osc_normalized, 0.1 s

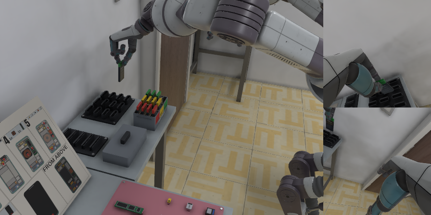R 601 -4 240, 0 0 -100, 100 0 0, 119, tips 21 -14 152, 30 130 154, 6 130 155. L 869 389 201, 12 4 -99, -91 -40 -13, 0, tips 21 -45 153, 24 -69 155, 9 -55 79. Base. Camera 84 1313 738, 45 -72 -53, -83 -55 4

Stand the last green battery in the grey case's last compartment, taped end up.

[0.000, 0.000, 0.000, 0.000, 0.000, 0.000, -1.00, 0.000, 0.000, 0.000, 0.000, 0.000, 0.000, 0.000, 0.000, 0.000, -0.140, -0.031, 0.003, 0.012, -0.018, 0.000, 1.00, 0.000, 0.000, 0.000, 0.000, 0.000, 0.000, 0.000, 0.000, 0.000, 0.000, 0.000, 0.000]
